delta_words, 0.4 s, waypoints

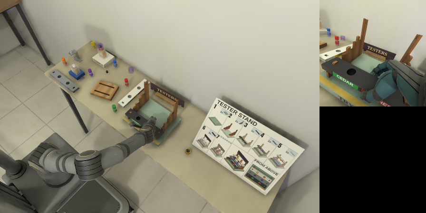R -68 1112 643, -36 88 32, 63 -2 78, 45, tips 12 9 105, 17 67 106, 3 67 105. Base. Camera 1171, 0 83 56, 100 0 0

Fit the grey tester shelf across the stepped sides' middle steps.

R right 0 open 13t501495500i500508500m500508500 B500500500
